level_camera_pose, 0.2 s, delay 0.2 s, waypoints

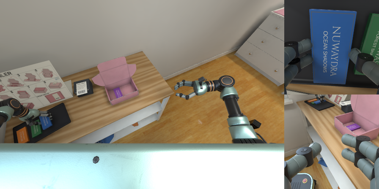R 207 524 330, -96 29 0, 0 0 100, 28, tips 0 -23 145, 12 22 146, -12 22 147. L -666 721 215, 0 100 0, -79 0 -61, 50, tips 0 33 145, 12 -34 147, -12 -34 147. Base. Head 0 60. Camera 770, 0 86 50, 100 0 0
R552631333404529500500500600028t500500500i500500500m500500500 L333680304500600500421500439050t500500500i500500500m500500500 B500500500 E500500

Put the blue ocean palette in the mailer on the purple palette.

R552631332404530500500500600028m500499500 L334679304500600500421500439036t500491498i500506499m500506499 B501500500
